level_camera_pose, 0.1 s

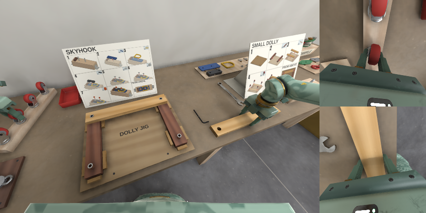R 445 490 331, 0 100 0, 35 0 -94, 56. L -671 447 309, 0 100 0, 100 0 -8, 28. Base. Head 0 50. Camera 501, 0 77 64, 100 0 0
R611623333500600500535500406056 L332612327500600500600500492028 B500500500 E500500

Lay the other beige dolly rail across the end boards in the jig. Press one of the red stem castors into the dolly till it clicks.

R611622333500600500535500406046 L332612327500600500600500492000
